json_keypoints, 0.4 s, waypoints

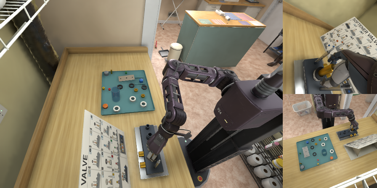R 510 118 113, 0 0 -100, 78 63 -1, 52, tips 13 7 104, 20 71 105, 6 71 106, -8 34 53, -18 33 49. Base. Camera 656 282 723, -17 -63 -76, -98 16 9
{"arm": {"points": [510.8, 118.6, 233.3, 482.4, 95.6, 113.5, 538.1, 140.9, 113.1], "thumb": [12.6, 7.1, 104.4], "index": [20.4, 71.5, 105.4], "middle": [5.5, 71.4, 105.6], "ring": [-8.3, 34.0, 52.9], "little": [-17.6, 33.1, 49.3]}, "base": [0.0, 0.0, 0.000]}

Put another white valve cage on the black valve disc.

{"arm": {"points": [511.6, 110.3, 295.7, 483.9, 87.1, 175.7, 540.4, 132.2, 175.7], "thumb": [13.0, 6.7, 104.5], "index": [20.3, 72.2, 105.5], "middle": [5.5, 71.2, 105.6], "ring": [-8.3, 34.0, 54.6], "little": [-17.3, 33.2, 50.0]}, "base": [0.0, -0.1, 0.000]}
